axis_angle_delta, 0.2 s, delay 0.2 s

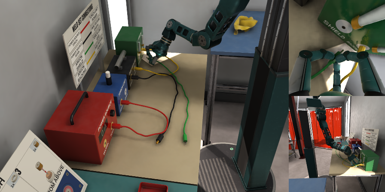R 407 -394 14, 48 -41 -78, -26 -91 32, 10, tips 0 -16 136, 5 3 131, -16 9 136. Base. Camera 543 1099 943, -5 -78 -62, -99 10 -5

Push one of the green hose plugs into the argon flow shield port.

position: -0.4 1.7 2.9; rotation: -0.86 0.10 0.50 8.8; gripper: 0.0; thumb: 0.0 0.7 -0.4; index: -0.1 -0.1 0.1; middle: 0.8 -0.5 -0.5
